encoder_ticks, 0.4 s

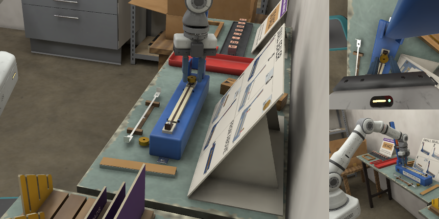R joints 7 45 75 0 60 -98, 704 -78 87, 0 0 -100, 100 1 0, 30. Torso joints 443. Base. Camera 506 -1198 592, 10 88 -47, 100 -9 4
2127,2565,2903,2050,2725,937,30,443,0,0,2048

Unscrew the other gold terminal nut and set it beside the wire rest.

2124,2558,2916,2047,2720,1603,30,443,0,0,2048
